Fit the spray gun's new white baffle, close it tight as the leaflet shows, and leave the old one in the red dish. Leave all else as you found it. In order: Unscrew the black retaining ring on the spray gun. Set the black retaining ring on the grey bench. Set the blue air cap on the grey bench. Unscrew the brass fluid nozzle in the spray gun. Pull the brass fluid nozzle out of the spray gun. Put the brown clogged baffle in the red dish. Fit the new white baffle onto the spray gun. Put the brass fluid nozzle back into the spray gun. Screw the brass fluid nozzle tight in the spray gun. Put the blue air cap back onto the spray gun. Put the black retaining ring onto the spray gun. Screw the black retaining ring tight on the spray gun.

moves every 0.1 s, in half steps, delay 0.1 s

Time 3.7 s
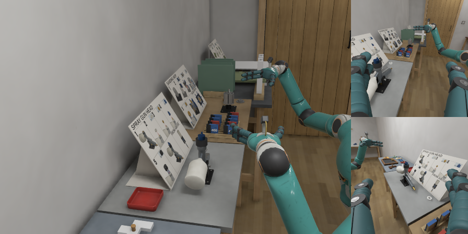C521 R589598632433506426426491567126t500425646i512574647m488574647e660659652 L556599490504507600600502496126t500575645i512426647m488426647e585658410

hold
R500496500 L500496500
R502486500e500488500 L502486500e500488502
R502474499e500476498 L502474499e501476502
R502462499e502464499 L502462499e503464503
R502454499500500502500e502454499 L502454500500500502500e501454502
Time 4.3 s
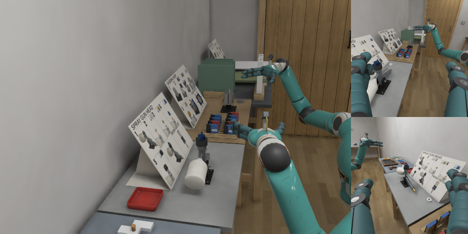C521 R589593632433506426426491567126t500425646i512574647m488574647e660653652 L557594490504507600600502495126t500575645i512426647m488426647e585653410

R502444500e500446500 L502444500e499446504
R500446500e500448500 L502446500e501448504
R500452500e500450498 L500452500e503452503
R502454500502500500500e502452499 L500454498e506454501
R502458500e502456499 L500456498e506456501
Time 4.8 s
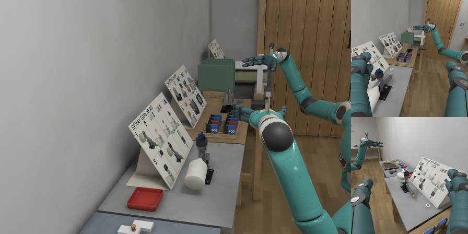C521 R589579632433506426426490567126t500425646i512574647m488574647e661640652 L557580490504507600600503495126t500575645i512426647m488426647e586639411

R502458499e503460497 L502458500e508458502
R502454500e503456497 L502454500501500502500e508454502
R502456500e503456497 L502456500e510456502
R502458499500500502500e505456495 L502458499e510456502
R500458498e506456493 L502458499e512454503
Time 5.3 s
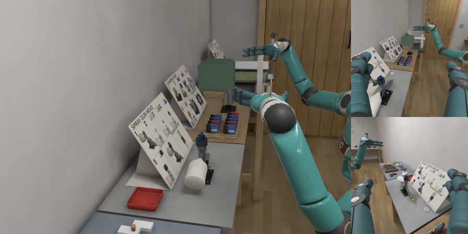C521 R590567632433505426426489567126t500425646i512574647m488574647e661628651 L558567490504507600600504495126t500575645i512426647m488426647e588627412

R500456500e506454493 L500458500e514450503
R502458500e506452493 L500458500e516450504
R500462500e506454491 L500460500e517452504
R498462500e507452489 L500462500e519452505
R496468499500500498500e507454487 L496470501e523454506
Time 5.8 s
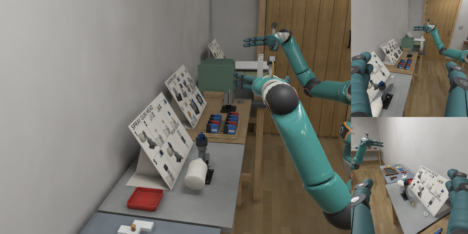C521 R590555632433505426426489567126t500425646i512574647m488574647e663615649 L558556490504506600600504495126t500575645i512426647m488426647e592614413

R494484500e510464486 L493484502499500498500e527462507
R491500502501500496500e505480489 L489500501499500496500e517480504
R491508504499500496500 L489508501e506496501
L493508502499498498500e498504500
R500494500 L502494500
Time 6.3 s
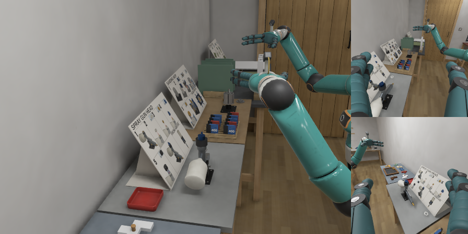C521 R588555632433507426426492567126t500425646i512574647m488574647e663611647 L556556490504507600600501495126t500575645i512426647m488426647e596610414

hold
hold
hold
hold
hold
hold
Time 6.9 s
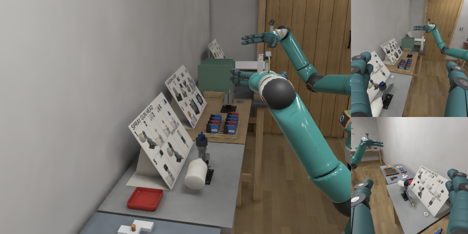C521 R588554632433506426426491567126t500425646i512574647m488574647e663610647 L556555490504507600600502496126t500575645i512426647m488426647e596610414

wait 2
B502499499
B510498497
B522495493
R493502502 B534492490
B544489486
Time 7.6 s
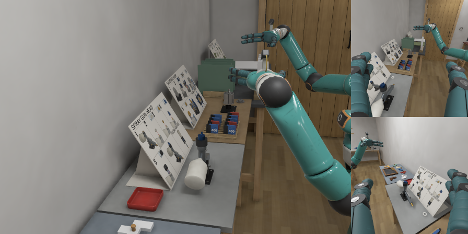C521 R586554635432506427427491568126t500425646i512574647m488574647e658610651 L551555494505507600600503495126t500575645i512426647m488426647e586609419

B552487484
B558485482
B562484481
B564484480
B563485480
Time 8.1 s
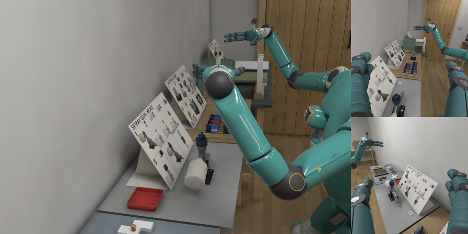C521 R565554656427506432431491572126t500425646i512574647m488574647e639610666 L522555517512507599599502488126t500575645i512426647m488426647e551609440

B558485481
B552487484
B544489486
B534492489
B523494492
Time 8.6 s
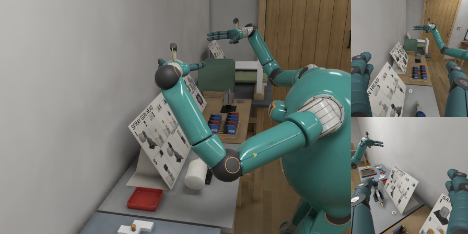C521 R548554676423506436436491576126t500425646i512574647m488574647e623610681 L496555540518507598598502482126t500575645i512426647m488426647e523609460

B512497496
hold
hold
L503498497
hold
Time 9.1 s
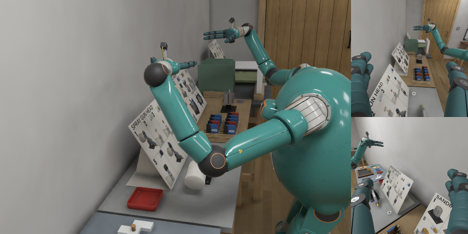C521 R546554679423506437437491577126t500425646i512574647m488574647e622610682 L493555544519507598598502481126t500575645i512426647m488426647e520609462

hold
hold
hold
hold
hold
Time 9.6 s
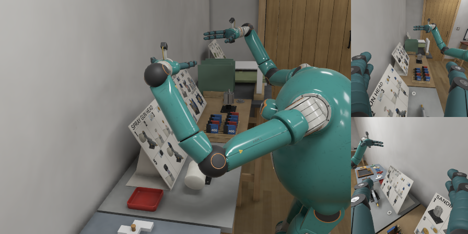C521 R546554679422506437437491577126t500425646i512574647m488574647e622610682 L492555544519507598598502481126t500575645i512426647m488426647e520609462

hold
hold
R500500500 L500500500
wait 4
R497508481500500498500t500501500i500499500m500499500 L510506486493498496500t500498500i500502500m500502500
R492516459501500496500t500510500i500490500m500490500 L519512474483494492500t500490500i500510500m500510500
R485520435505500489500t500512500i500488500m500488500 L525516465473490485500t500488500i500512500m500512500
R483522418509500482500t500511499i500489499m500489499 L526516463464484479500t500489500i500511500m500511500
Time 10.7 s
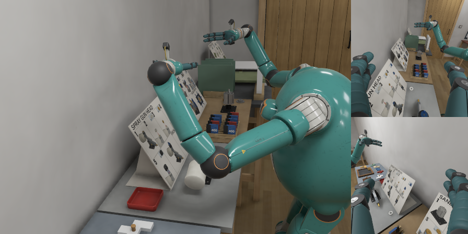C521 R544557671423510437436493577114t500434646i512565647m488565647e623613682 L495558539516517597599494485114t500566646i512435647m488435647e522607456

R480524404510502476500t500508499i500490499m500490499 L528516462459478475500t500492500i500511500m500511500
R477524400511502472500t500506500i500489500m500489500 L530518460455474474500t500494500i500511500m500511500
R476520397512502470500t500506500i500488500m500488500 L530518460454470476500t500495500i500511500m500511500
R476518395512504468500t500506500i500487499m500487499 L530516460458466477500t500494500i500511500m500511500
R476518395514504468500t500507500i500488495m500488495 L530518460460462480500t500493500i500511500m500511500
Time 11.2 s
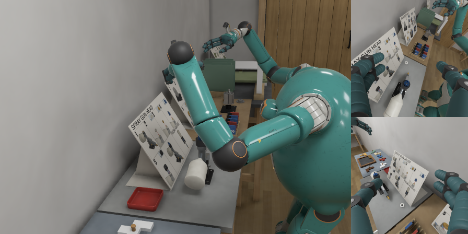C521 R537564644428537442438502578086t500445646i512548646m488548646e622604684 L503563528500553585594472518087t500556646i512451647m488451647e530590440

R476518397514504470500t500508500i500488489m500488489 L530520460463460483500t500492500i500511500m500511500
R476518397514504470500t500509499i500494493m500494493 L532518463465456485500t500492500i500512500m500512500
R476518395514506468500t500509496i500496493m500496493 L532520463466454487500t500491500i500512500m500512500
R476516395514506468500t500509492 L530520460469452490500t500491500i500505500m500505500
R475518393514506470500t500507492 L530520462473450493500t500491500i500505500m500505500
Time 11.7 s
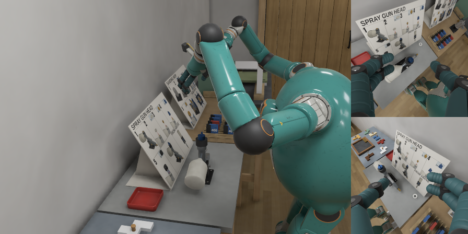C521 R531570617440564451443509582060t500458642i512535635m488535635e606585681 L510569517478578559574474562059t500543646i512467647m488467647e543573430

R475520393515508471500t500505493 L532520463476448498500t500489500
R475522395515508471500t500504495 L530520462477446502500t500497499i500504499m500504499
R476524395515508471500t500504502i500496499m500496499 L530522460478446505500t500487497i500512497m500512497
R476530397515508473500t500498502i500500499m500500499 L530522462482448506500t500497499i500502499m500502499
R476532397515510473500t500500499i500499500m500499500 L529522466487450511500t500486497i500508498m500508498
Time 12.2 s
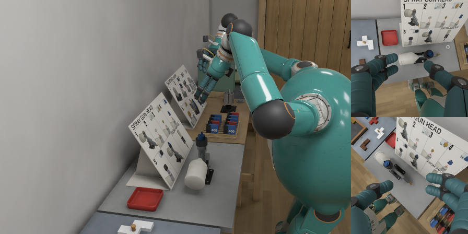C521 R525577589458584466452512587051t500464637i512533634m488533634e578571662 L518575506455586524535492593037t500530644i512475645m488475645e551563428

R476536399517510473500t500500496i500502500m500502500 L527520467489454512500t500501501i500495501m500495501
R477540402517510473500 L524518469491466510500
R477548404517510473500i500501500m500501500 L521516474494480507500
R477554408517510473500 L512510484499490504500i500497501m500497501
R480562413519508474500e461488391
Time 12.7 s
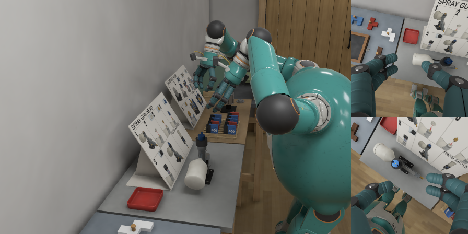C521 R518590563480597483464508593053t500465633i512535634m488535634e560565633 L523579498443582505508500600042t500530645i512471646m488471646e554561427

R482574423518510476500e472490398 L500500500
R483580436518510478500e477508404
R487584453515508481500e479526425
R493582469511506488500
R498566485506504493500
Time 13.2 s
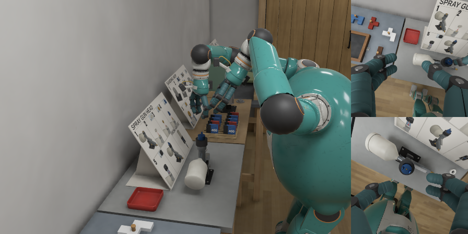C521 R515611548499600499472500596053t500465633i512535634m488535634e553568610 L523580498444582505508500600043t500531645i512470647m488470647e555561427

R500542494
R500524500
hold
hold
hold
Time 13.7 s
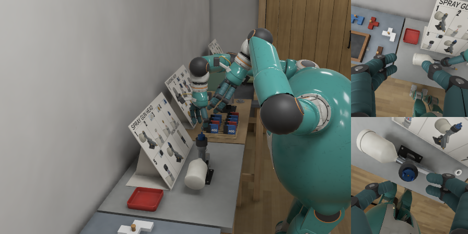C521 R515617547500600500473500596053t500465633i512535634m488535634e553572610 L523579498443582505508500600043t500531645i512470647m488470647e555561427

R500512500500512500500
R502526499500524500500
R504540499500538500500
R506546501500548500500
R504544501500542500500
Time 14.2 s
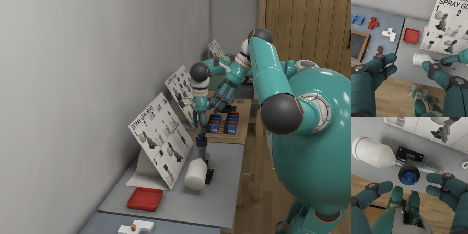C521 R516625547500600500499500600053t500465633i512535634m488535634e552576611 L523579498444582505508500600043t500531645i512470647m488470647e555561427

R504538501500528500500
R502534500
R500530500500504502500
R500526500
R500520500
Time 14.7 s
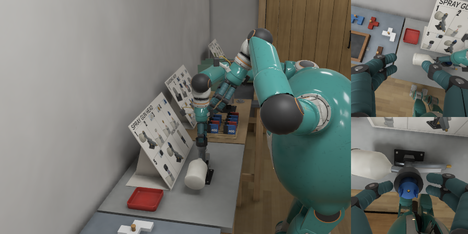C521 R516634547500600500512500599053t500465633i512535634m488535634e552581612 L523579498444582505508500600043t500531645i512470647m488470647e555561427

R500512500
hold
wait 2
Rt500505497i500495497m500495497
R498498501
Rt500504497
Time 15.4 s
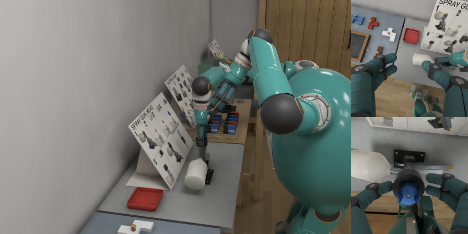C521 R516635547500600500512500599046t500467631i512531632m488531632e552582612 L523579498444582505508500600043t500531645i512470647m488470647e555561427

R500500502500498500500t500497501i500497499m500497499
R500500502t500497502
R500500502500498500500t500504500i500495498m500495498
R500500500500480500500t500514495i500489496m500489496
R498500500500454498500t500521490i500484493m500484493e502496499
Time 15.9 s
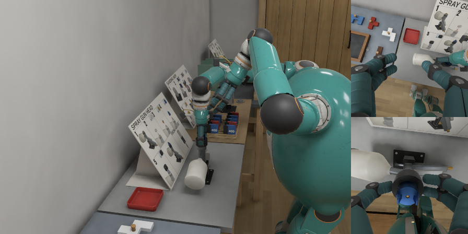C521 R516635547499600500505500600040t500468631i512525630m488526630e552582612 L523579498444582505508500600043t500531645i512470647m488470647e555561427

R500498500500426498500t500521490i500486494m500485494
R498498500500406500500t500520489i500485494m500484494
R498498500500396500500t500519490i500485495
R498498500500392498500t500517492i500487496m500486495 L500500500
R498498500500392498500t500515493i500489496m500488496
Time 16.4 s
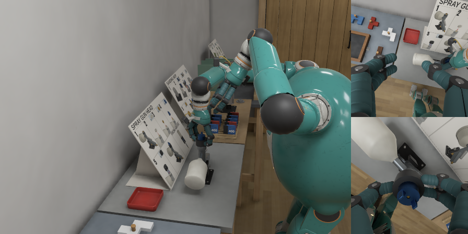C521 R515635547500600501429499571038t500469631i512525630m488525630e552582611 L523579498444582505508500600043t500531645i512470647m488470647e555561426

R500498500499394498500t500512494i500490497m500490497e500498502
R500498500499394498500t500518491i500486495m500485494
R500498500500394498500t500521489i500484493m500482492
R500498500500394498500t500522488i500483493
R500498500500394498500
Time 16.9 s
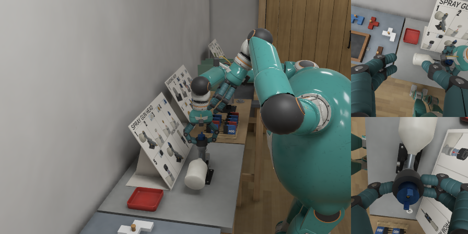C521 R515635547499600500402499481038t500469631i512525630m488525630e552583611 L523579498444582505508500600043t500531645i512470647m488470647e555561426

R500498500500394498500t500522489
R500498500500394498500e500496498
R500500500502394499500
R500500500502394499500
R500500500502394499500
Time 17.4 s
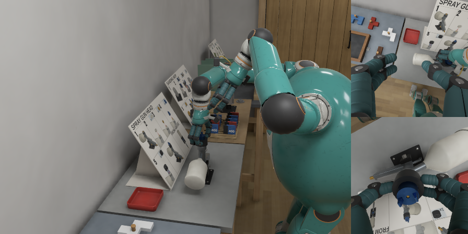C521 R516635546499600499461499408038t500469631i512525630m488525630e552583612 L524579498443582505508500600043t500531645i512470647m488470647e555560426

R500500500502394499500
R500500500504394499500
R500500500504394499500e499494496
R500500500504394499500
R500500500504396501500
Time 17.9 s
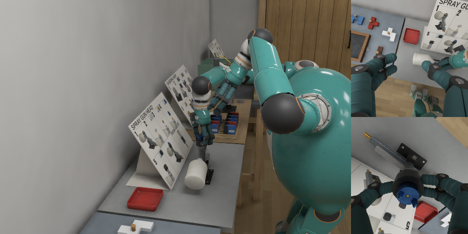C521 R516635547500600499555499417038t500469631i512525630m488525630e552584612 L524579498444582505509500600043t500531645i512470647m488470647e555561427

R500500500502396500500
R500500500502394500500
R498500500504394501500
R498500500503394503500e500492498
R498500500501394502500
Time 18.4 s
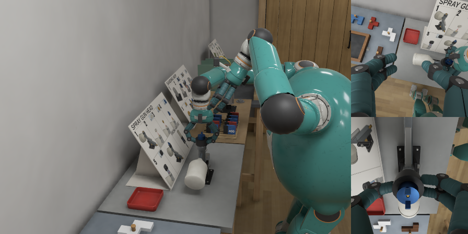C521 R516635547501600500600499499038t500469631i512525630m488525630e552584612 L524579498443582505508500600043t500531645i512470647m488470647e555561427

R498500500500394502500
R498500500500394502500
R498500500501400502500
R500500500501438502500
R500500498500478502500
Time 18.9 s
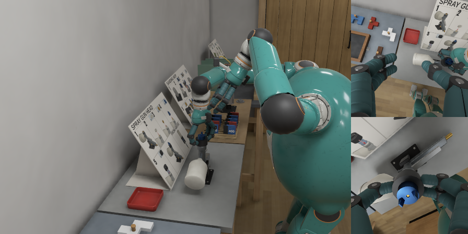C521 R516635547500600501567499574038t500469631i512524630m488525630e552584612 L523579498444582505508500600043t500531645i512470647m488470647e555561426

hold
hold
R500500498498498501500t500512495i500491497m500490496
Rt500501500i500499500m500499500
Rt500499502i500501500m500501500
R500500498500508500500t500498503i500503500m500503500
